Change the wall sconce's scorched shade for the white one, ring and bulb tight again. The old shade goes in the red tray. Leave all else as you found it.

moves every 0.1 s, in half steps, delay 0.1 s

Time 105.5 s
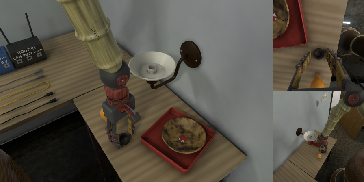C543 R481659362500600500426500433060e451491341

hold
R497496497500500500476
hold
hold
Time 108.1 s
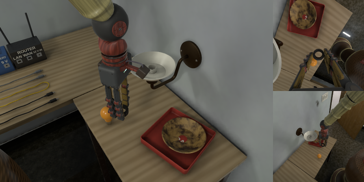C543 R483621364500600500461500408042e432469328

R506406507500464500500
R511412511502464501500
R520424519501462503500
R529436528500462500500
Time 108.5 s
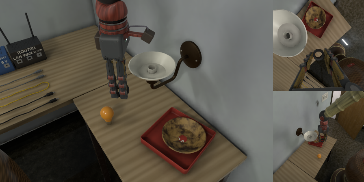C543 R485601367500600500488500401042e422462321

R538454538500464500500
R547466548500464500500
R556480557502464501500
R561492561503464499500
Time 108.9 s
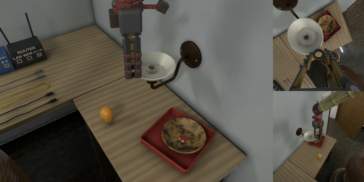C543 R495592376500600499516499401042e424463323

R560504558503466499500
R553512553501470498500
R532524531501482498500
R511530511503492499500
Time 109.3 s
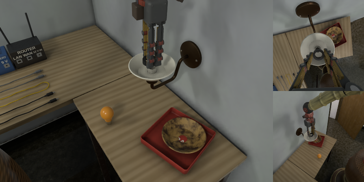C543 R508595389499600499539499408042e434471332

R499520497
hold
hold
hold
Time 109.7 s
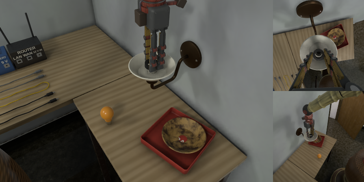C543 R508598389499600500541501409042e436473334

hold
hold
hold
R497500497
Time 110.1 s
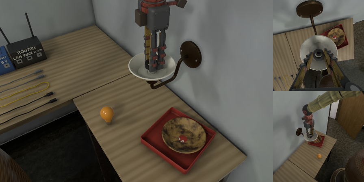C543 R508599390499600500541500409042e436474334

R499506497
R499508497
R499508497
R497506497
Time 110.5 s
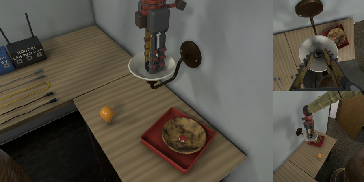C543 R508600389499600500541500409042e437474335

R497504497
R497502497
R497502497
hold
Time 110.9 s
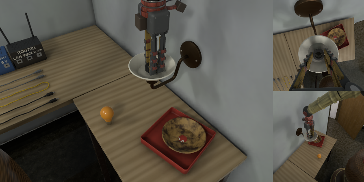C543 R508602389500600500541500409042e437475335

R499496497
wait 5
R497498497
R497498497500508500500
R496500498500546500500
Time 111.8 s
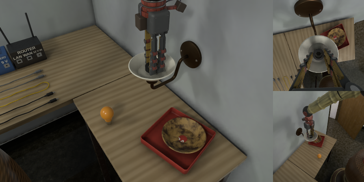C543 R508602389500600500540500408042e437475335

R497500497500588500500
R496500498498606499500
R496500498498610499500
R496500498499610502500
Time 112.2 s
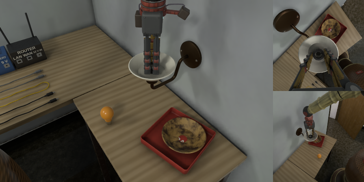C543 R508602389500600500478500403042e437475335

R496498498499610502500
R496498498499612502500
R496498498499612502500
R496498498499610502500
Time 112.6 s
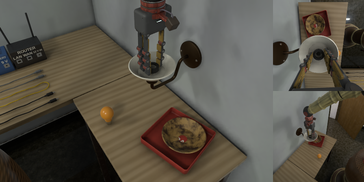C543 R508602389501600501408501460042e437474335

R498498499499610502500
R498498499499612502500
R498498499499612502500
R498498499499610502500
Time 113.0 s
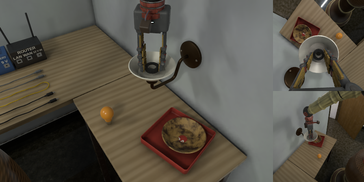C543 R508602389501600500405501531042e437475335

R498498499499610502500
R498498499502612501500
R498498499500612500500
R498498499500610500500
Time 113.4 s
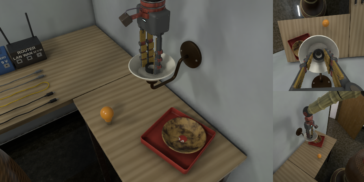C543 R508602389500600500459500591042e437475335

R498498499500610500500
R498498499500610500500
R498498499500610500500
R499498497498610499500
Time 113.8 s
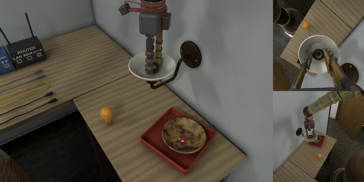C543 R508602389500600500540500592042e437475335

R499498497498610499500
R497498497497610501500
R497498497499610502500
R497496497499610502500
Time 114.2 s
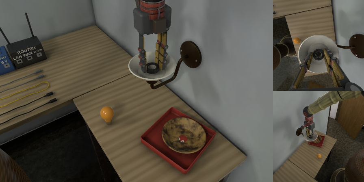C543 R508602389501600500597499522042e437475335

R497496497499610502500
R497496497499610502500
R497496497499602502500
R495496496499564502500
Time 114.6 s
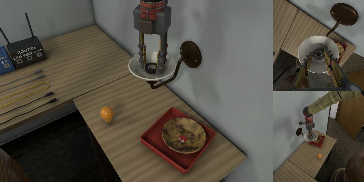C543 R508602389501600500588499453042e437475335

hold
hold
hold
R497496497500500500500
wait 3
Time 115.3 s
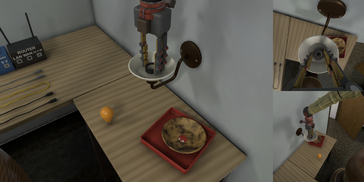C543 R508602389501600500578499437042e437475335

R497496497500500500511
hold
hold
R497496497500498500500
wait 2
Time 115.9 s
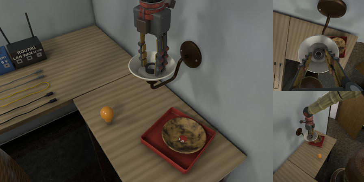C543 R508602389501600500578499437054e437475335

R499496497499482502500
R499496497499440502500
R497496497502406501500
R497496497502392501500
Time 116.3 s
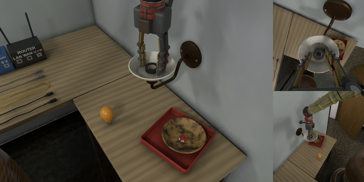C543 R508602389500600500593500463053e437475335

R497496497502390501500
R499498497500390500500
R499496497501390498500
R499496497502390501500
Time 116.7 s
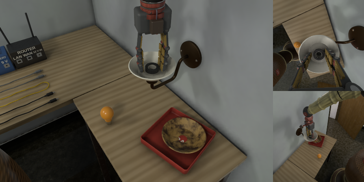C543 R508602389500600500590500544053e437475335

R497496497502390501500
R499496497502392501500
R499496497503392499500
R499496497501390498500
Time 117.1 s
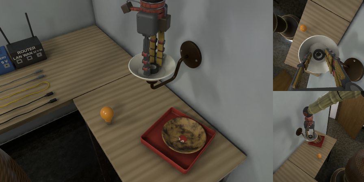C543 R508602389500600500529500596053e437475335

R497496497500390500500
R497496497500390500500
R499498497502390501500
R499498497502390501500
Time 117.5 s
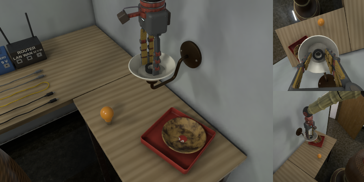C543 R508602389500600500458500591053e437476335

R499496497500392500500
R497496497501392498500
R499496497503390499500
R499496497502390501500
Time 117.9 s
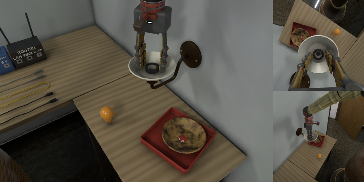C543 R508602389500600500405500530053e437476335

R499496497502390501500
R499496497503390499500
R499496497501408498500
R497496497500450500500
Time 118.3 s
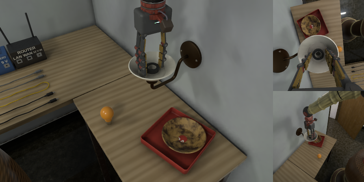C543 R508602389500600500414500450053e437476334

hold
hold
R499496497501502498482
hold
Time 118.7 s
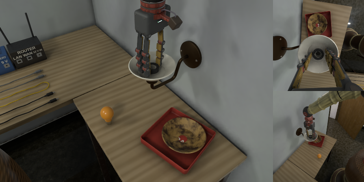C543 R508602389499600500427500432053e437476335

R497496497500500500500
hold
hold
hold
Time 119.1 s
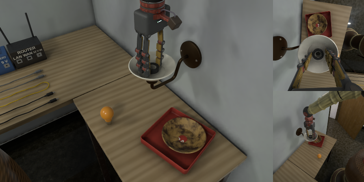C543 R508602389500600500427500432052e437476335

hold
R497496497
hold
hold
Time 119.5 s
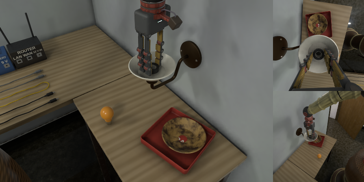C543 R508602389500600500427500432043e437476334

R497496497500516500500
R497496497500558500500
R497496497500592500504
R497496497499606502500
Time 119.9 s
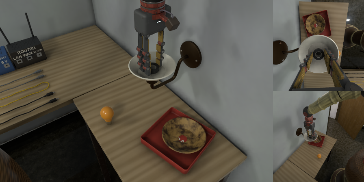C543 R508602389500600500410500456042e436476334

R497496497499608502500
R495496496497608501500
R495496496497606501500
R495496496499606502500
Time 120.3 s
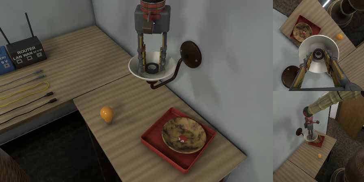C543 R508602389500600500403500524042e436476334

R495496496499608502500
R495496496499608502500
R494496498499606502500
R494496498499606502500
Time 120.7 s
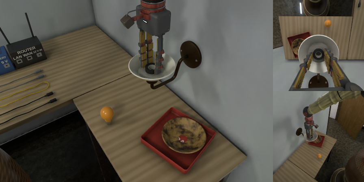C543 R508602389500600500450500587042e436476334

R494496498499608502500
R494496498499608502500
R494496498499608502500
R494496498497608501500
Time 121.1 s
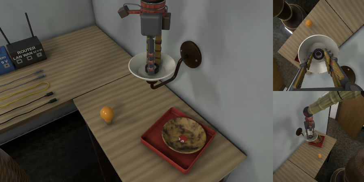C543 R508603389500600500528499596042e436476334

R494496498497606501500
R496496498499606502500
R496496498499608502500
R496496498499608502500
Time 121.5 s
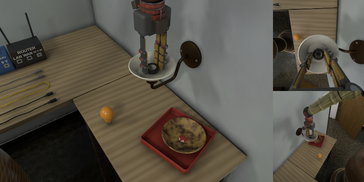C543 R508603389501600500588499547042e436476334

R496496498499608502500
R496496498499606502500
R496496498499590502500
R496496498501550503500
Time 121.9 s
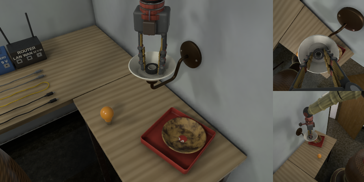C543 R508603389501600500595499468042e436476334

Re517504512
hold
hold
hold
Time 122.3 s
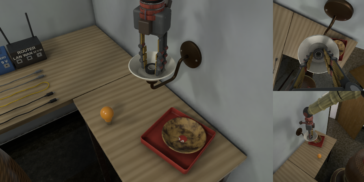C543 R508603389501600500586499448042e436476334

R496496498501500503511
hold
hold
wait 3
R502498496500500500500
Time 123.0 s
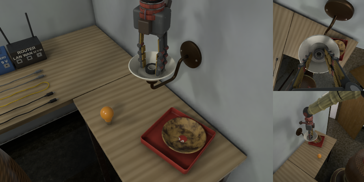C543 R508603389500600500586500448054e437476335

hold
R499496497500482500500
R496496498502440501500
R496496498502406501500
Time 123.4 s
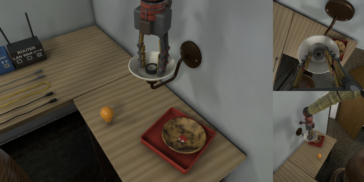C543 R508603389500600500588500453053e437476335

R499496497501392498500
R499496497501390498500
R497496497502390501500
R497496497502390501500
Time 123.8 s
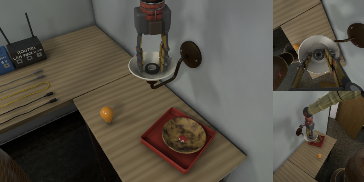C543 R508603389500600500596500527053e436476335

R500496496502392501500
R499496497500392500500
R499496497500390500500
R499496497503390499500
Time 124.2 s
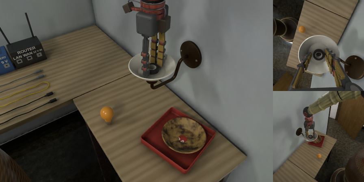C543 R508603389500600500545500589053e437477335

R499496497503390499500
R499496497500390500500
R499496497500390500500
R499498497502390501500
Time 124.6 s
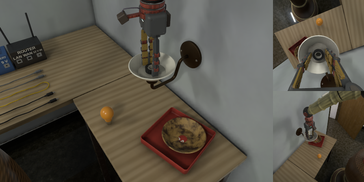C543 R508603389500600500455500589053e437477335

R497496497502392501500
R497496497503392499500
R499496497503390499500
R499496497500390500500
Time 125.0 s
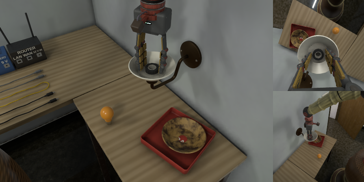C543 R508603389500600500407500537053e437477334

R499496497500390500500
R498496499503390499500
R499496497503390499500
R497496497501408498500
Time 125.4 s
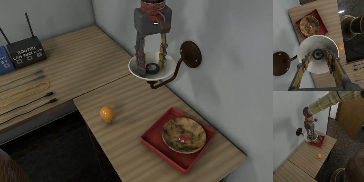C543 R508603389500600500410500456053e437477334

R497496497500450500500
hold
hold
R499498497500502500482
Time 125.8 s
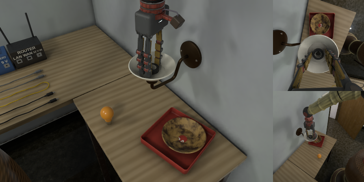C543 R508603389500600500437500422053e436477334

R499496497
hold
hold
hold
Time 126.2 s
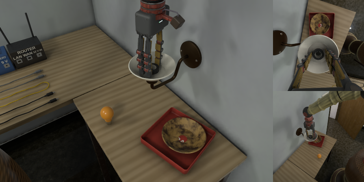C543 R508603389500600500436499423053e437477335

hold
hold
hold
Re512496507
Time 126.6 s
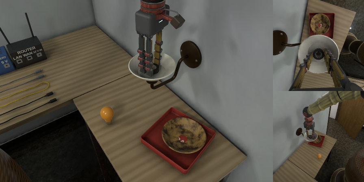C543 R508603389500600500436500423043e437477334

Re512496507
R497498497500516500500
R497498497500558500500
R497498497500592500500
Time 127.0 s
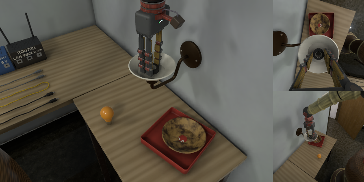C543 R508603389500600500433500426042e437476335

R497498497500604500504
R497498497498606499500
R497498497498608499500
R495498496500608500500
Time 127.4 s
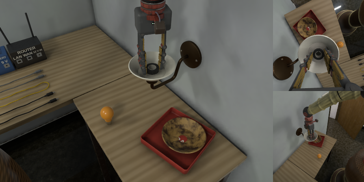C543 R508603390500600500400500490042e437476335

R495498496500608500500
R495498496499608502500
R495498496499608502500
R495498496497608501500
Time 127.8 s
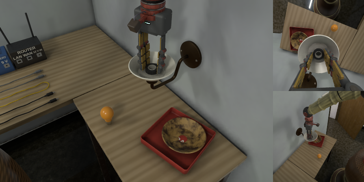C543 R508603389500600501431500573042e436476334

R494498498497606501500
R494498498499606502500
R494498498499608502500
R494498498497608501500
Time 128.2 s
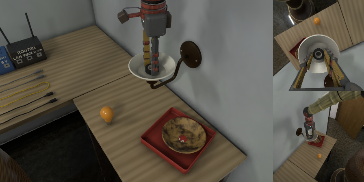C543 R508603389500600501494499600042e436477334

R494498498497608501500
R494498498497608501500
R494498499499608502500
R494498499499608502500
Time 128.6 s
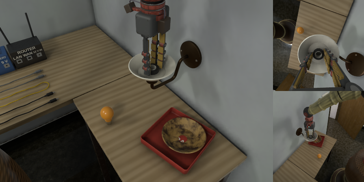C543 R508603389501600500568499573042e436477334

R496498500498606504500
R496498500498606504500
R496498500499608502500
R496498500499592502500
